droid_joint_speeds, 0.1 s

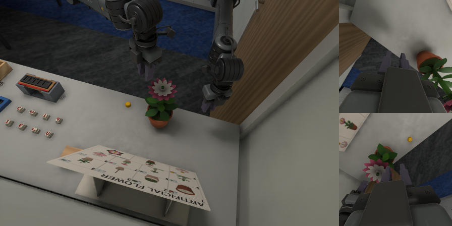R joints -16 9 -39 124 -11 -106 99, 234 -42 276, 0 0 -100, -75 -67 0, 26. L joints -21 4 -11 108 16 -87 7, 300 207 161, 0 0 -100, 20 -98 0, 26. Torso joints 705. Base. Camera 671 -39 731, -52 13 -85, 7 99 11

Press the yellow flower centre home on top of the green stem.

[-0.29, 0.36, 0.15, -0.21, 0.04, 0.67, -0.06, 0.72, 0.00, 0.00, 0.01, 0.00, 0.00, 0.00, 0.00, 0.72, 0.000, 0.000, 0.000, 0.00]
